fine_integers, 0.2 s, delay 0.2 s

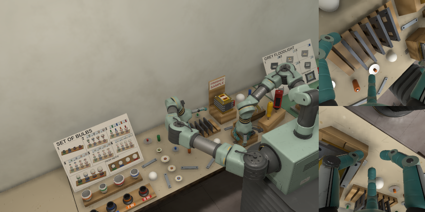R 390 -26 75, 0 0 -100, 1 100 0, 37, tips 0 -26 147, 23 13 146, -23 14 146. L 631 152 108, 0 -50 -87, 0 -87 50, 142, tips 0 112 126, 61 -35 147, -62 -36 147. Base. Camera -520 794 1344, 72 -28 -63, -44 -89 -12
38994,-2646,7546,-82,-31385,-20,3690,0,-2637,14673,2260,1299,14620,-2327,1351,14634,63072,15195,10811,26170,-58,-35,14210,0,11189,12617,6115,-3523,14693,-6157,-3561,14663,0,0,0

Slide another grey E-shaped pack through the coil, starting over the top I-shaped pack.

38984,-2643,7532,-78,-31381,-19,3724,0,-2682,14626,2310,1337,14616,-2342,1350,14629,63263,15295,9038,26166,-58,-27,14210,0,11183,12622,6111,-3513,14701,-6228,-3509,14655,1,6,4
